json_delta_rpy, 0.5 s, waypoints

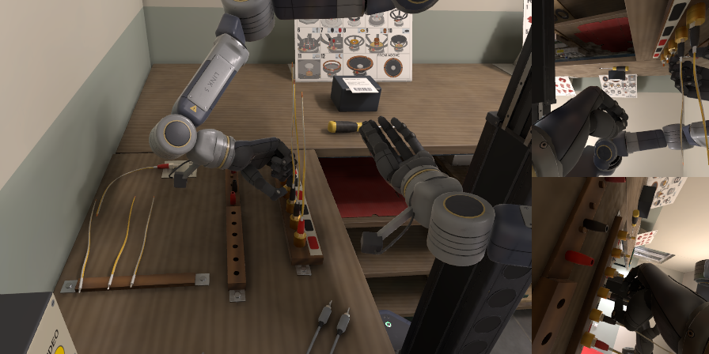R 315 -42 62, -70 51 -50, -59 -81 0, 7, tips 17 31 107, 18 63 108, 6 43 74, -10 40 66, -22 39 60. L 202 -12 196, 34 -82 46, 48 57 66, 0, tips 15 -41 123, 22 -51 126, 4 -50 125, -12 -51 122, -27 -53 109. Base. Camera 466 542 493, -14 -82 -56, -99 15 3

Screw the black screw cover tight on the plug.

{"right": {"position": {"x": -11.2, "y": 7.8, "z": -2.9}, "rotation": {"roll": -0.2, "pitch": -0.2, "yaw": 3.0}, "thumb": {"thumb_x": 0.0, "thumb_y": 0.2, "thumb_z": -0.3}, "index": {"index_x": -0.5, "index_y": -0.1, "index_z": 0.1}, "middle": {"middle_x": 0.0, "middle_y": 0.0, "middle_z": 0.1}, "ring": {"ring_x": -0.1, "ring_y": 0.0, "ring_z": -0.1}, "little": {"little_x": 0.7, "little_y": 0.3, "little_z": -0.7}}, "left": {"position": {"x": -0.1, "y": 0.1, "z": 0.0}, "thumb": {"thumb_x": 0.1, "thumb_y": -2.3, "thumb_z": -0.6}, "index": {"index_x": -0.9, "index_y": 3.1, "index_z": -1.1}, "middle": {"middle_x": 0.1, "middle_y": 0.5, "middle_z": -0.3}, "ring": {"ring_x": 0.0, "ring_y": -0.2, "ring_z": 0.0}, "little": {"little_x": 0.3, "little_y": -0.1, "little_z": -0.1}}, "base": {"forward": 0.1, "left": 0.0, "turn_left": 0.0}}
